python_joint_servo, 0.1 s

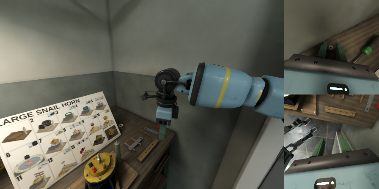R joints 142 20 -98 82 -69 92 -12, 543 -82 191, 0 1 -100, 96 -29 0, 46. L joints 114 66 -99 62 -95 33 12, 675 621 22, 70 14 -71, 18 -98 -1, 28. Torso joints 373. Base. Camera 220 0 466, 94 0 -34, 0 -100 0
right.servo_j([2.482, 0.350, -1.717, 1.437, -1.201, 1.607, -0.213])
right.gripper.move(0.046)
left.servo_j([1.996, 1.147, -1.721, 1.085, -1.659, 0.571, 0.215])
left.gripper.move(0.028)
torso.move(0.373)
base.move(0.000, 0.000, 0.000)

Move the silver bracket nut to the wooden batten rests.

left.servo_j([1.982, 1.141, -1.722, 1.077, -1.659, 0.557, 0.220])
